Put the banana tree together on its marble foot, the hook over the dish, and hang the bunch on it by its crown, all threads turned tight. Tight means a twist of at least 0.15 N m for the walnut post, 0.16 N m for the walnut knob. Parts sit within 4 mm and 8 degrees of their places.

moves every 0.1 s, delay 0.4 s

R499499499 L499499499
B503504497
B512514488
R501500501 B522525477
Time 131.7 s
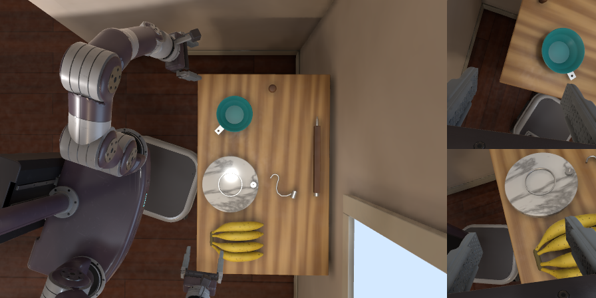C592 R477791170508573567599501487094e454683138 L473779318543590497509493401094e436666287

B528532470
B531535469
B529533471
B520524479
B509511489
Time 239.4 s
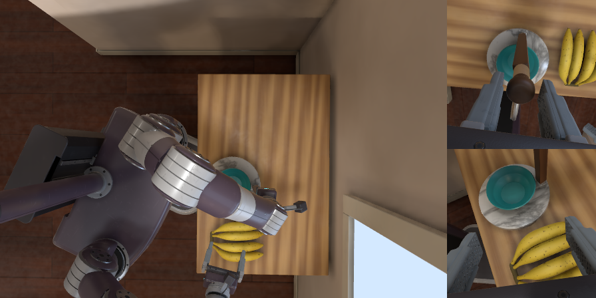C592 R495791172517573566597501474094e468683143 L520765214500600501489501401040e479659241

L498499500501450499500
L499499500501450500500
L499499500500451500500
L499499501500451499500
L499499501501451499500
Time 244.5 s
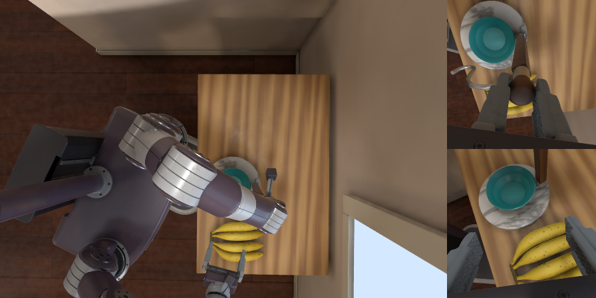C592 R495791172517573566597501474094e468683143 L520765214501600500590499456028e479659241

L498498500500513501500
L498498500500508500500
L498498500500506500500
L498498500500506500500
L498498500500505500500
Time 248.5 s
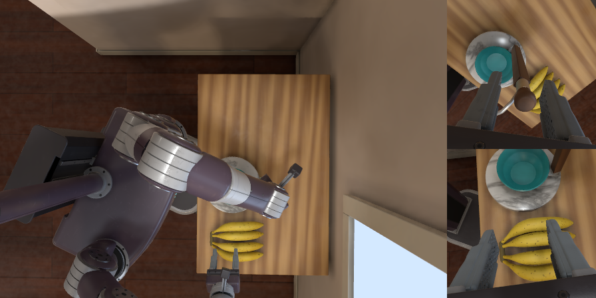C592 R493792169503584555599490510055e468680147 L526759223511599495560489421044e474655248

R499501487483465488500 L513515553496475486500
R500501487484465486500 L509515555496475487500e516509516
R500501487484465485500 L504516559497475491500
R500501488484465485500 L499516560498474495500
R501502488485465484500 L493517557498475497500
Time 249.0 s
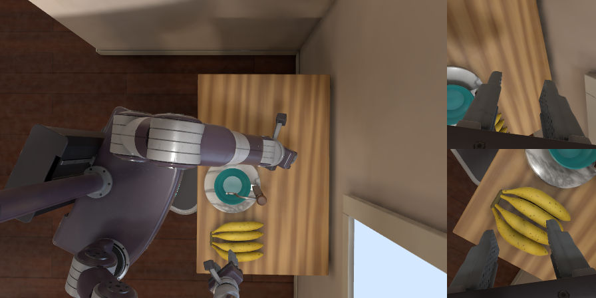C592 R493792162496597523569487571055e466675157 L539767250541591496583461459044e475657256

R501502487485466483500 L489517556497475499500
R501503486486467482500 L485517554497475499500
R501504488487467482500 L482516552498475499500
R502504487486468482500 L479516549498476499500
R502504488486470481500 L478515545498478499500
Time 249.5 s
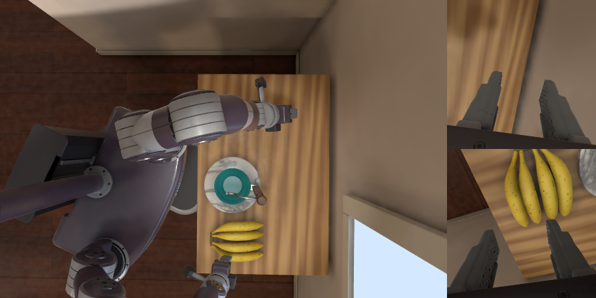C592 R495793155519598496506503600055e462671162 L540777280549586511587450504044e484663266

R502506489486471480500 L482511534499483499500
R501507489485471479500 L487506521499489499500
R501508488486471479500 L493502510500494500500
R501509489487472479500
R501511489488473478500
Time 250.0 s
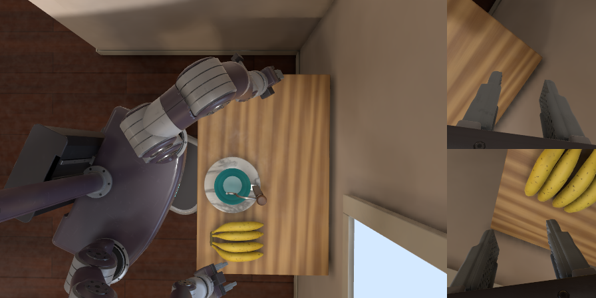C592 R497796149555584495454535581055e460677156 L531786307543587525576450543044e487669280

R500511490489472478500
R499512492490472479500
R498513493491472480500e473541475 Le501500500
R497513494493471481500
R495512495495471482500
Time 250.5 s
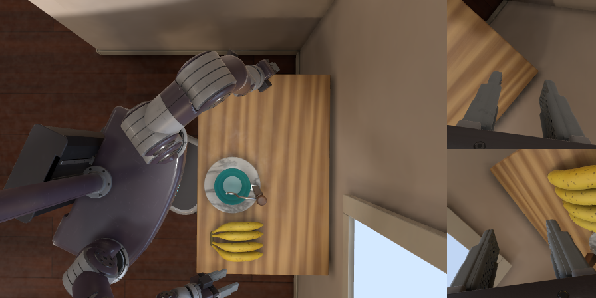C592 R498801144581556514443573537055e457698133 L529787311541587528572450548044e487671283

R495513495498472484500
R495514496500472485500
R495513496500472486500
R494514498500472487500
R496516502501476490500
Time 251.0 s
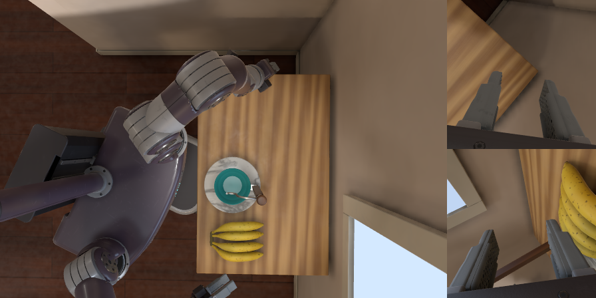C592 R497808140579530554465594498055e447720117 L529787311541587528572450548044e488671283

R498518505501482492500
R501517508500491495500
R503514510
R502508507
hold
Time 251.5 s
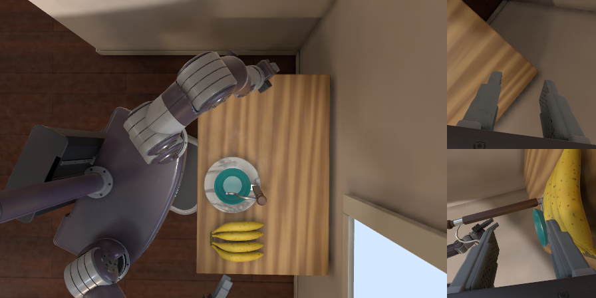C592 R495817139547515587492599488055e450745113 L529787311541587528572450548044e488671283

hold
hold
hold
hold
R499498500
hold
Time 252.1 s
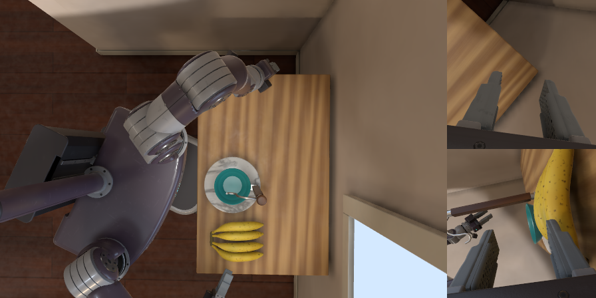C592 R496822142543513589495599487055e452754116 L529787311541587528572450548044e488671283

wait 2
R499502500 L499502500
R499508500e500510501 L499509500e501509500
R499516501e500518501 L499516500e499517500
R499521501e500522500 L499520500e499522499
R500520500e501520500 L499520500e499521499
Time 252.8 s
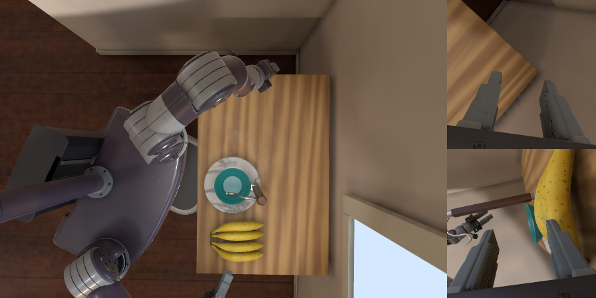C592 R496822142543514589495599487055e452754116 L529787311541587528572450548044e488671283

R499514500e500515500 L499515501e500516501
R499506500e500507500 L499506501e501507501
Le501502501
hold
hold
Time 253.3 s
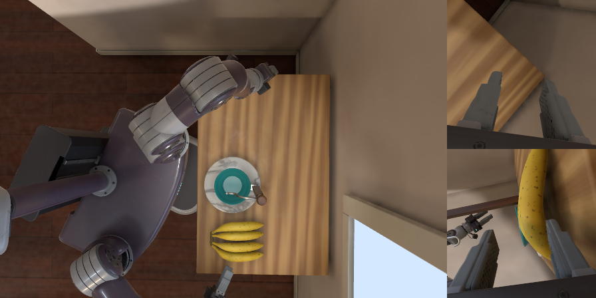C592 R496832142543514589495599487055e452763116 L529797311541587528572450548044e488680284

R502503509
R505506517
R507506519500499500500
R508504519
R508502520
R507502519
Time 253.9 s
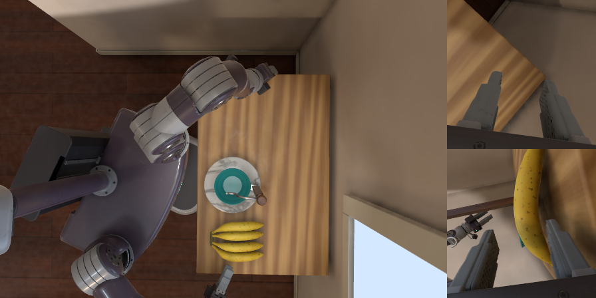C592 R496834143543513589495599487055e453765117 L529798311541587528572450548044e488682284

R506502516
R505501512
R502500507
hold
hold
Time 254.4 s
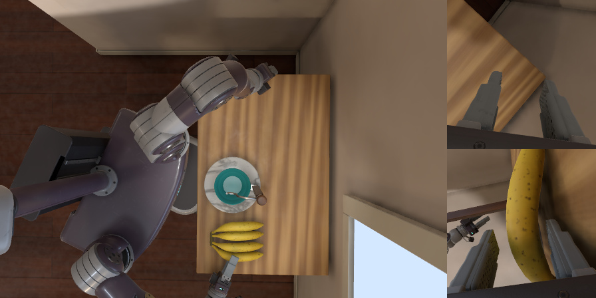C592 R501836154542513590495599488055e458766123 L529798311541587528572450548044e488682284

R499499500500500500496
hold
R499499500500500500496
R499499500500500500496
R499499500500500500496
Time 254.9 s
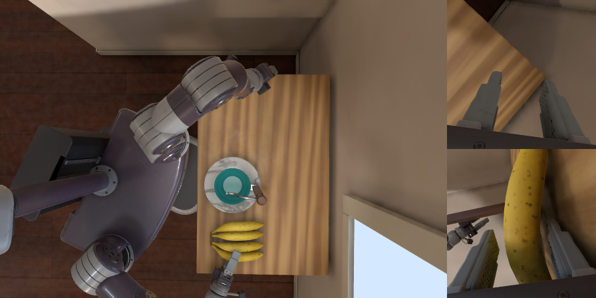C592 R503837158543513589495599487055e459766125 L529798311541587528572450548044e488682284

R499499500500500500496
hold
R499499500500500499496
hold
R499499500500500500496
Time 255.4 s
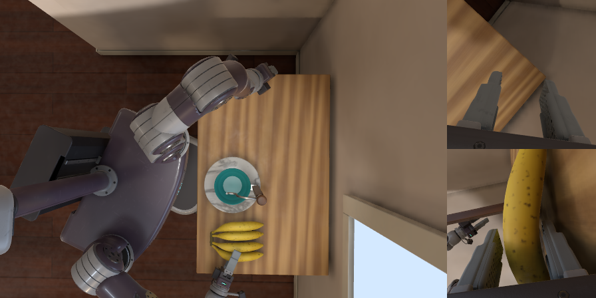C592 R503837158543514589495599487046e459766125 L529798311541587528572450548044e488682284

hold
hold
R499499500500500500496
hold
hold
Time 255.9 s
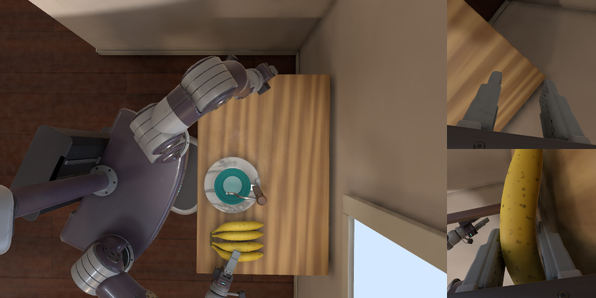C592 R503837158543513589496599488039e459766125 L529798311541587528572450548044e488682284

hold
R499499500500500500506
R500498500500500502500
R503492500500501509500
R507484500501501518500
R512479500501500525500
R517476500502500530500
R521477500502500532506
